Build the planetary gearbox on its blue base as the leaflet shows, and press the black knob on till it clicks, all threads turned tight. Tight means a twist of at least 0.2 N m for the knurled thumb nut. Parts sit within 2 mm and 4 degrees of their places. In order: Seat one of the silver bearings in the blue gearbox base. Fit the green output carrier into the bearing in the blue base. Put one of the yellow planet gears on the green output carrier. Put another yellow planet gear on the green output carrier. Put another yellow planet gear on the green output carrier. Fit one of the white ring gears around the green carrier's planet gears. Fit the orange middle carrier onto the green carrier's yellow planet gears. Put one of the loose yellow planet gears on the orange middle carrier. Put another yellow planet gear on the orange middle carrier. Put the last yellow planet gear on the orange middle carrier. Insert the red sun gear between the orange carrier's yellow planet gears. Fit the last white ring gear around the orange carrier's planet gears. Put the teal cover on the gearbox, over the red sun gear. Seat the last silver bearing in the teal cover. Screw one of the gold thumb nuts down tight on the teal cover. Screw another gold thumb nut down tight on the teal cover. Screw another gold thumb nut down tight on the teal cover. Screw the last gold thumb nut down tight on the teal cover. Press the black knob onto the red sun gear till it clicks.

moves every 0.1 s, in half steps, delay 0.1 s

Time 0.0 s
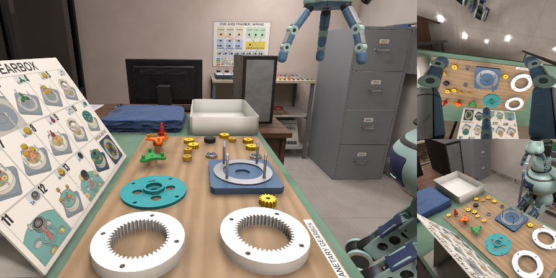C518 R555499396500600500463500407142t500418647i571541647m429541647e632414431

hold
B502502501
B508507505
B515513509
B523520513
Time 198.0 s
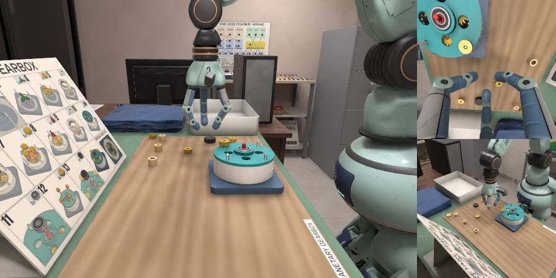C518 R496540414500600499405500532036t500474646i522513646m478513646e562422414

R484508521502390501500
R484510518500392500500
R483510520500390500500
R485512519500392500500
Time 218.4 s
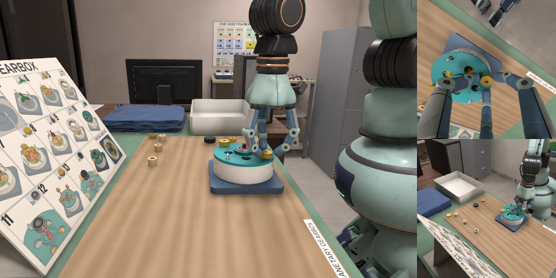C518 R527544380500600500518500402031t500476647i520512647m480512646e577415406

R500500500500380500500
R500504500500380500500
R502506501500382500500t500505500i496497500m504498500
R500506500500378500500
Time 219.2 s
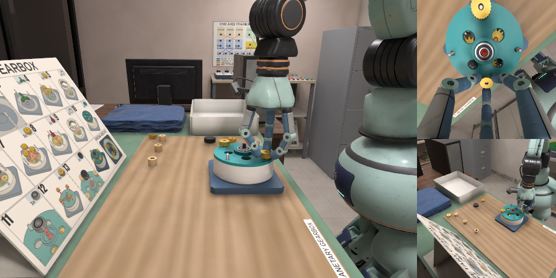C518 R527545380500600500597500525023t500481647i517510647m483510647e576416405

Rt500519490i477486485m523487485
Rt500518490i477486485
hold
Rm523487486
hold
hold
R500496500
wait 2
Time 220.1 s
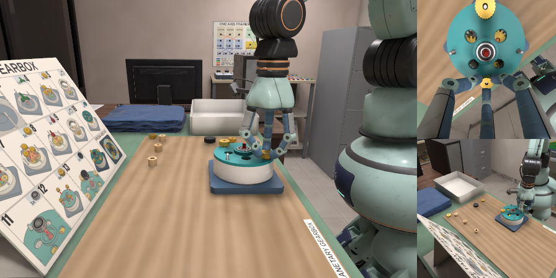C518 R527546380500600500596500527018t500483646i515509646m485509646e576416405

R500498500500550500500
R500498500500600500500
R500498500501618498500
R500498500501618498500
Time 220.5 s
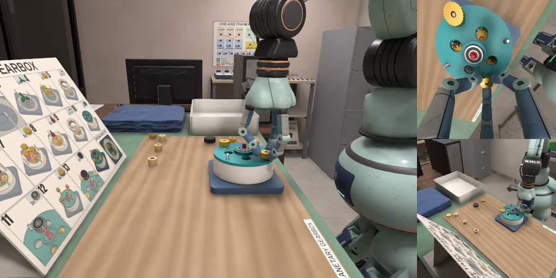C518 R527546380500600500598500479018t500483646i515508646m486509645e576416405

R500498500500618500500
R500498500500618500500
R500498500500620500500
R500498500500620500500i476488485m521486486
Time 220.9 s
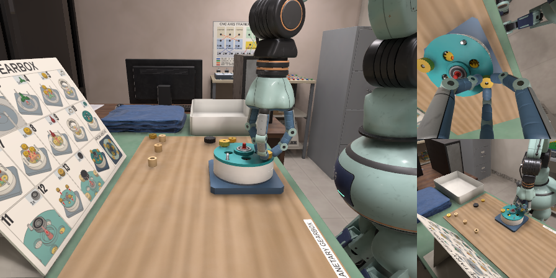C518 R527546380500600500546500411018t500483646i516508646m486510645e576416405

R500498500500620500500
R500498500501620498500
R500498500501620498500
R500498500500620500500
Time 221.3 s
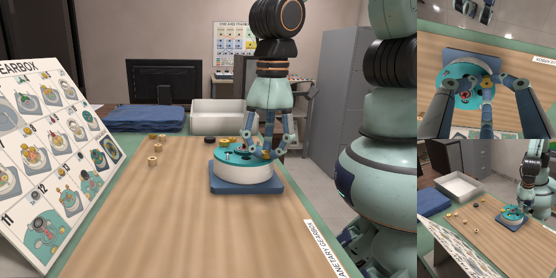C518 R527546380500600500459500409018t500483646i516508646m486509645e575416405

R500498500500620500500
R500498500500620500500m520485486
R500498500500620500500
R500498500500618500500
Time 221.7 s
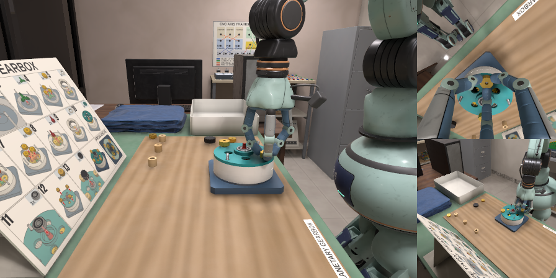C518 R527546380500600500403500475018t500483646i515508646m486509645e575416405

R502498501500620500500
R502498501500620500500
R500498500500620500500
R500498500500620500500
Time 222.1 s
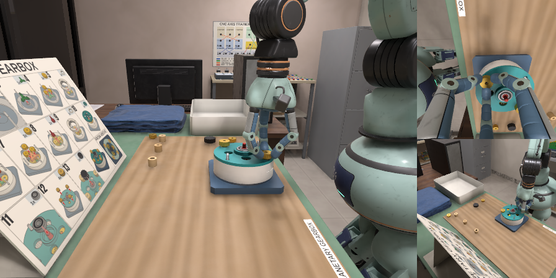C518 R527546380500600500420500560018t500483646i515508646m485508645e576416405

R502498501500618500500
R502498501500618500500
R500498500501618498500
R500498500501620498500t500514493i482491489m516489490
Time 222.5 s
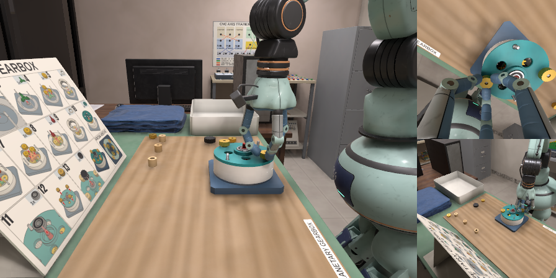C518 R527546380500600500497500600018t500483646i515508646m485508645e576416405

R500498500500618500500t500505498i493497497m506496497
R500498500500612500500t500499500i501500500m499500500
R500498500500570500500t500497500i503501500m498501500
R500498500502526501500t500496500i503502500m497501500
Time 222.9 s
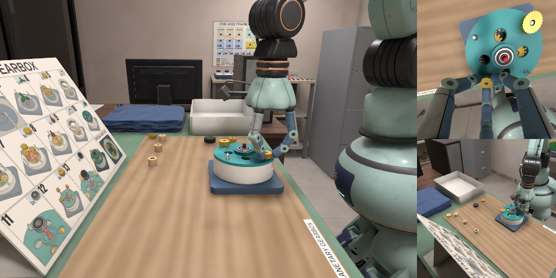C518 R527546380500600500571500570022t500481646i517508646m484509646e575416405

hold
R500500500500500500500t500499500
Rt500499500i501501500m499501500
Rt500499500i502501500m498501500
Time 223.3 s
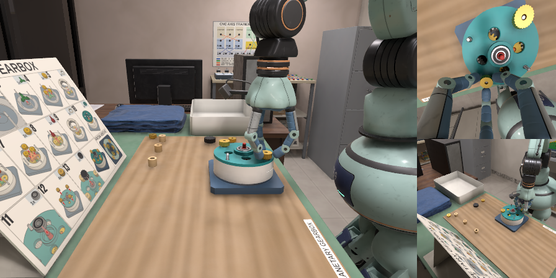C518 R527546380500600500575500567028t500478646i519510646m481510646e576416405

Rt500498500i502502500m498502500
Rm498501501
R500502500
hold
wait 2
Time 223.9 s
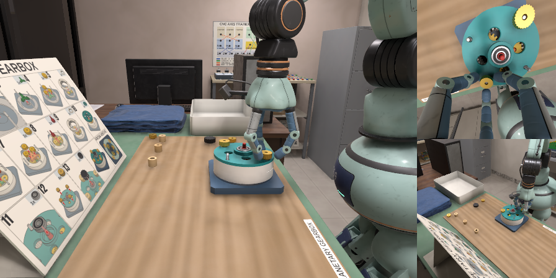C518 R527546380500600500574500567032t500476646i521512646m479512647e575416405

R502494501500450500500
R500490500500402500500
R500492500500384500500
R500496500500380500500
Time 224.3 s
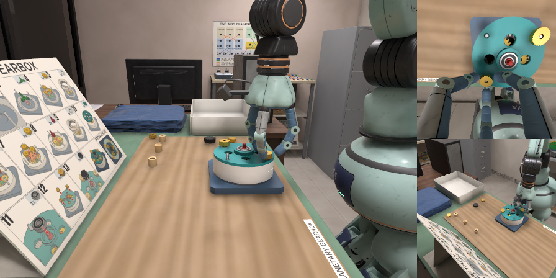C518 R527544380500600500536500593032t500476646i521512646m479512647e576415405

R500498500500380500500
R500500500498380499500
R500500500498380499500
R500500500500380500500
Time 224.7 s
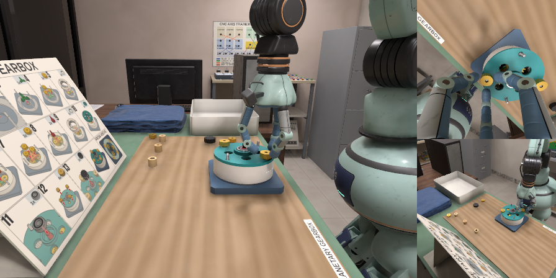C518 R527544380500600500450500586032t500476646i521512646m479512647e577415405

R500500500500382500500
R500500500500382500500
R498500499500380500500
R498500499498380499500
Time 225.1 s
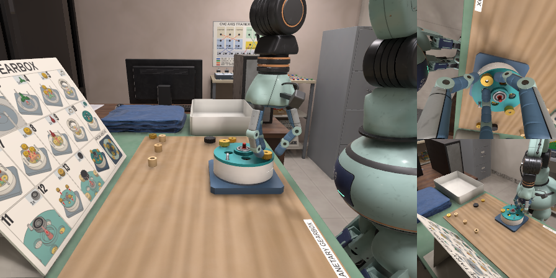C518 R527544380500600500401500515032t500476646i521512646m479512647e577415405

R500500500498378499500
R500500500500380500500
R500500500500380500500
R500500500500382500500
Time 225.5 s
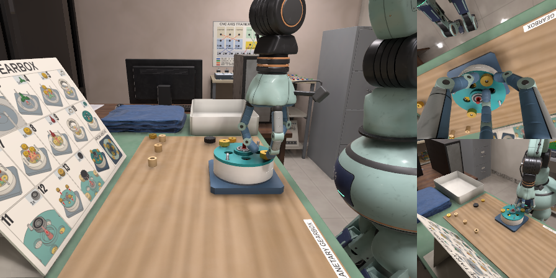C518 R527544380500600500427500432032t500476646i521512646m479512647e577415405

R500500500500380500500
R500500500500380500500
R500500500500380500500
R500500500500380500500
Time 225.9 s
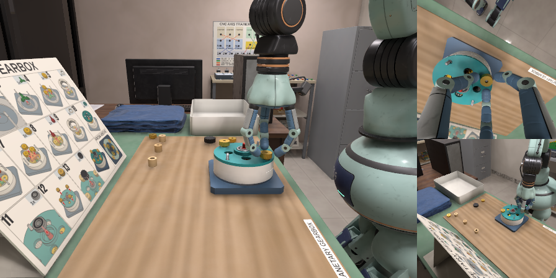C518 R527544380500600500508500400032t500476646i521512646m479512647e577415405

R500500500500382500500
R500500500498380499500
R500504500498380499500
R500506500499380502500t500504501i497498501m505498500
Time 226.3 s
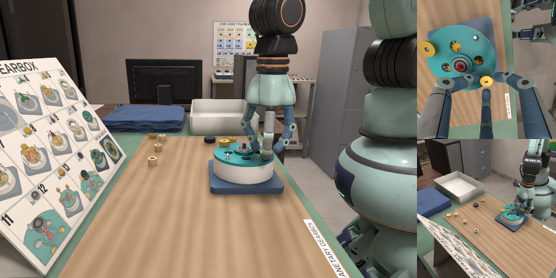C518 R527544380501600500588499453032t500476646i521512646m479512647e576415405

R500506500499380502500
R500504500500388500500t500504500i496498500
R500504500500430500500t500505500i495497500m504498500
R500502500500476500500t500506498i492496497m508495497
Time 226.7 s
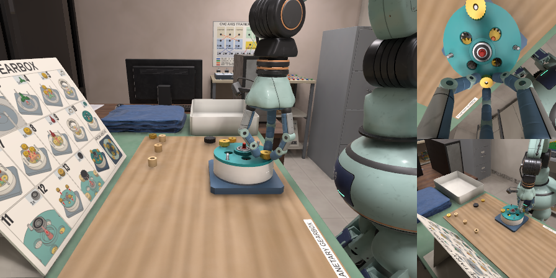C518 R527545380500600500597500523024t500480647i518510647m483510647e576416405

Rt500513494i485491491m516491491
Rt500513493i484491490m517490490
R502500501500510500500t500510495i488493493m514492492
R502498501500550500500t500510495i487493493m514492492
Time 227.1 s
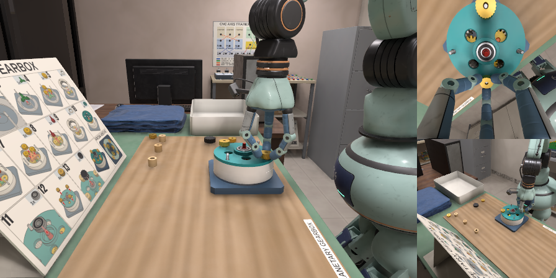C518 R527546380500600500596500527019t500483646i515509646m485509646e575416405

R500498500500594500500t500513494i485492492m516491491
R500500500500616500500t500515493i482491490m519489489
R502500501500620500500t500517491i480489487m521488486
R502498501500618500500t500518490i478488486m523486485
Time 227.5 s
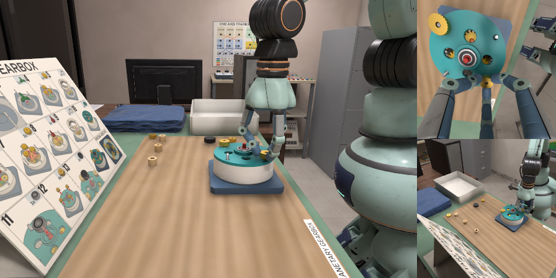C518 R527546380500600500591500459019t500483646i515508646m485509646e576416405

R502498501501620498500m522487485
R502500501501620498500
R502500501500620500500t500518490i478488486m523486484
R502498501500620500500
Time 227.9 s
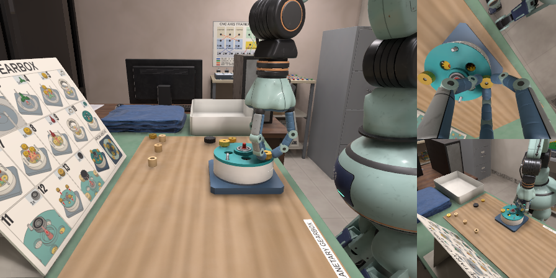C518 R527546380500600500525500403018t500483646i515508645m485509646e575416405

R502498501501620498500
R500498500501620498500
R500498500500618500500
R502498501500620500500
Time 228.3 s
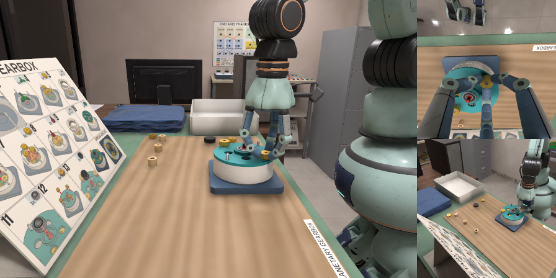C518 R527546380500600500440500420018t500483646i515508646m486509646e575416405

R500498500500620500500
R500500500500620500500
R500498500500620500500
R500498500500620500500
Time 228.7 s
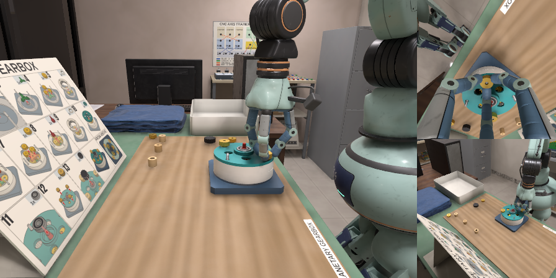C518 R527546380500600500400500497018t500483646i515508646m486509646e575416405

R500500500500618500500
R500498500500620500500
R500498500500620500500
R500500500500620500500
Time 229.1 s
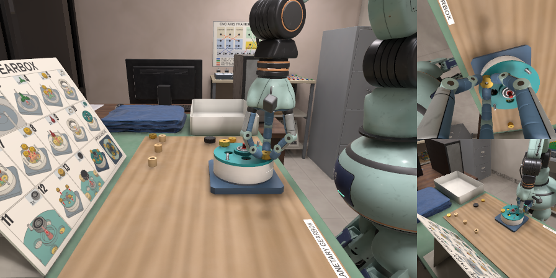C518 R527546380500600500435500576018t500483646i515508646m486509646e575416405

R500498500500620500500
R500498500500620500500
R500500500500620500500t500514493i482491490m517488489
R500500500500620500500t500505498i494497497m506496497
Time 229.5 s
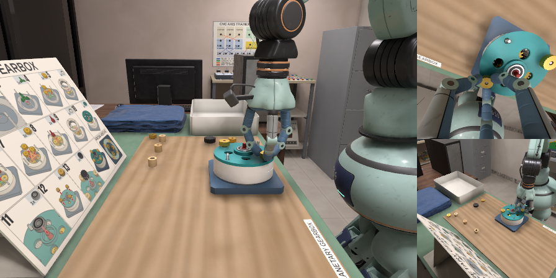C518 R527546380500600500518500598018t500483646i515508646m486509646e575416405

R500498500500612500500t500499500i501500500m499501500
R500498500500570500500t500497500i503501500m498502500
Rt500496500i503502500m497502500
hold
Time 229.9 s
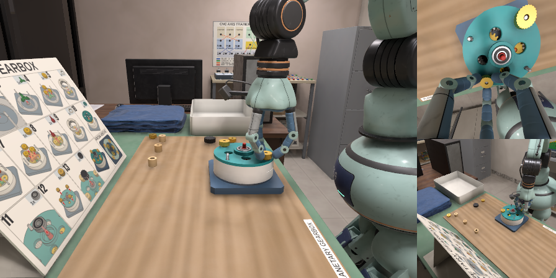C518 R527546380500600500575500567025t500480646i518509646m483511646e576416405

Rt500499500
R500500500500492500500t500499500i501501500m498501500
R500496500500452500500t500498500i501501500m498501500
R500490500500406500500m498500500
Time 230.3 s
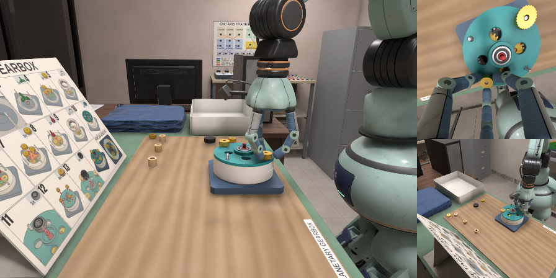C518 R527546380500600500570500571028t500478646i519511646m481512646e576416405

R500492500500384500500m498500500
R500498500500382500500
R500500500500380500500
R500500500500380500500i501501500
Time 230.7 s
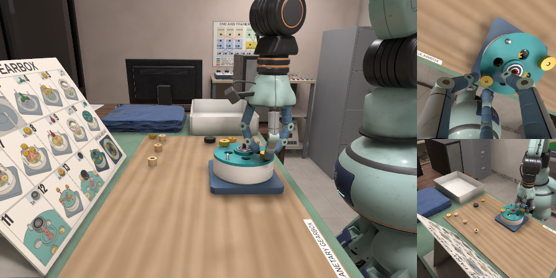C518 R527545380500600500493500600031t500476646i520511646m479512646e576415405

R500500500500380500500
R500500500500380500500
R500500500498382499500
R500500500498382499500
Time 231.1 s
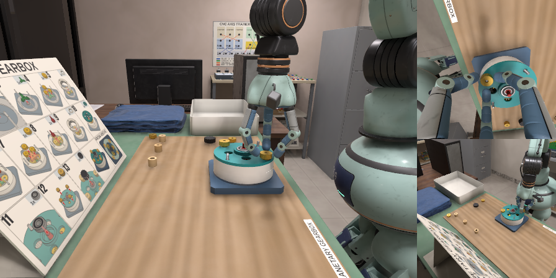C518 R527545380500600500417500556032t500476646i521512646m479512646e577415405

R500500500500382500500
R500500500500380500500
R500500500500380500500
R500500500500380500500
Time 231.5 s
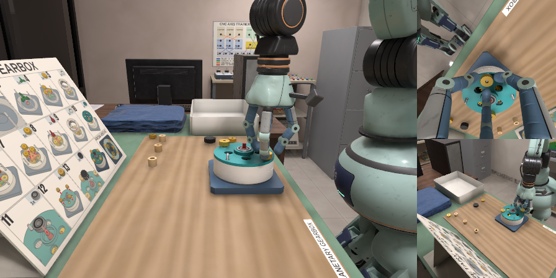C518 R527545380500600500404500471032t500476646i521512646m479512646e576415405

R500500500500380500500
R500500500500380500500
R500500500500380500500
R500500500500380500500
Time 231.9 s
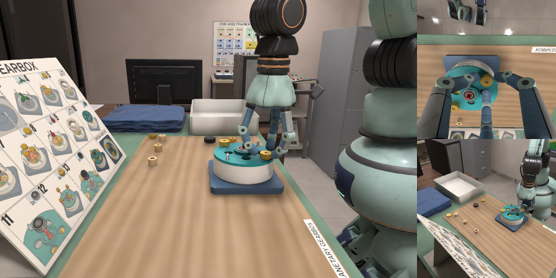C518 R527545380500600500463500407032t500476646i521512646m479512646e577415405

R500500500498380499500
R500500500500380500500
R500500500500380500500
R500500500500380500500
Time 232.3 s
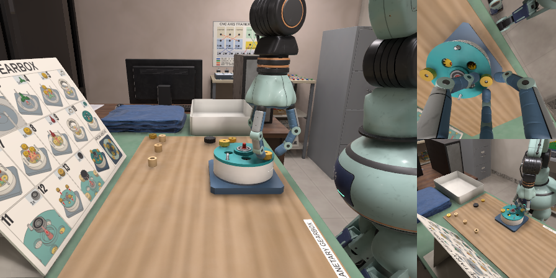C518 R527545380500600500559500419032t500476646i521512646m479512646e576415405

R500502500500380500500
R500506500499382502500t500504500i497498500m504498500
R500506500499382502500
R500506500500388500500
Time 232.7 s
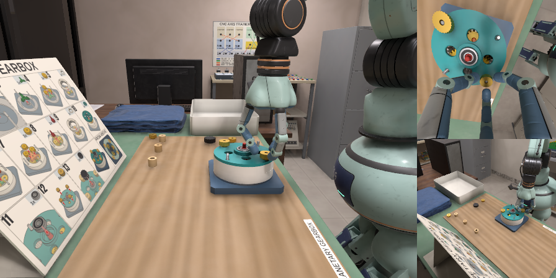C518 R527545380500600500599500485029t500478646i520511646m481511646e576415405

R500504500500430500500t500504500i497498500m504498500
Ri497498500m503498500
hold
Rt500503498i496498498m505497497
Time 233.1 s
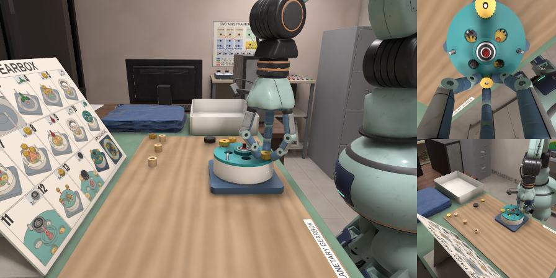C518 R527546380500600500596500527022t500481647i517510646m484509647e576416405

R500500500500508500500t500511495i487492493m515492492
R500500500501548498500t500519490i477487485m524486484
R500498500501592498500t500520490i477487485m524486484
R502498501500612500500t500516491i481490488m519488487
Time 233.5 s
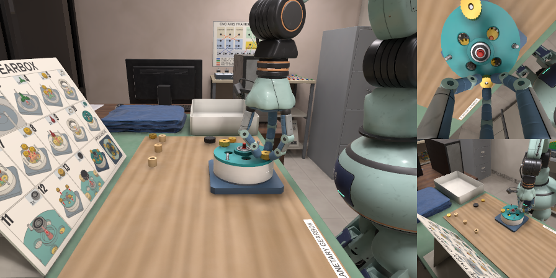C518 R527546380500600500600500503019t500483646i516508645m486509646e575416405

R502498501500616500500t500518490i478489486m522486485
R502498501500614500500t500520489i476487484m524485483
R502498501500616500500t500521488i475487483m526484481
R502498501501614498500
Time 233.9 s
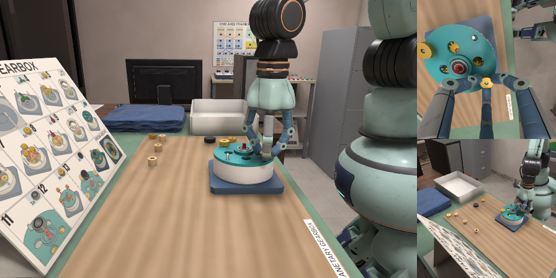C518 R527546380500600500559500419018t500483646i515508645m486508646e576416405

R500498500501616498500
R500498500500618500500
R502498501500618500500
R502498501500614500500
